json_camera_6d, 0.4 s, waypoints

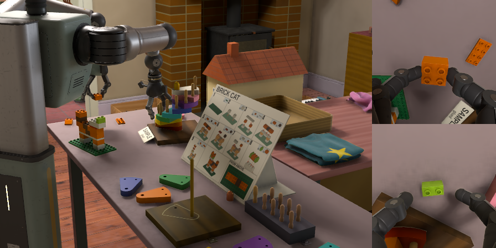R -124 -48 2351, 5 93 37, 55 -33 76, 53, tips 0 -36 145, 23 103 129, 0 35 146, -23 102 129. L -377 -125 2293, -5 96 28, 81 -12 58, 25, tips 0 23 144, 23 -81 144, 0 -20 146, -23 -78 145. Base. Camera 757, -1 -95 -32
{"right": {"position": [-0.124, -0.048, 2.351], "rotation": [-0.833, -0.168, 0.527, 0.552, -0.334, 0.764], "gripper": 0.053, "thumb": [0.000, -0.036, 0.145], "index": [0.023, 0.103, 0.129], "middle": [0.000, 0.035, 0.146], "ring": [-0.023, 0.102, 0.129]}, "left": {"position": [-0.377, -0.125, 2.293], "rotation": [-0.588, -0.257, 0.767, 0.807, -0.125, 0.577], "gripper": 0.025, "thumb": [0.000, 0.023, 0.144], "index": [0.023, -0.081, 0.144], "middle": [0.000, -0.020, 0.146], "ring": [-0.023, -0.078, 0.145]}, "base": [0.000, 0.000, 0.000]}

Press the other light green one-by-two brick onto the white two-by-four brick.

{"right": {"position": [-0.124, -0.048, 2.351], "rotation": [-0.833, -0.169, 0.527, 0.552, -0.335, 0.764], "gripper": 0.054, "thumb": [0.000, -0.037, 0.145], "index": [0.023, 0.102, 0.129], "middle": [0.000, 0.035, 0.146], "ring": [-0.023, 0.102, 0.130]}, "left": {"position": [-0.366, -0.119, 2.198], "rotation": [-0.612, -0.248, 0.751, 0.789, -0.126, 0.602], "gripper": 0.010, "thumb": [0.000, -0.001, 0.134], "index": [0.023, -0.077, 0.146], "middle": [0.000, 0.015, 0.127], "ring": [-0.023, -0.078, 0.145]}, "base": [0.000, 0.000, 0.000]}
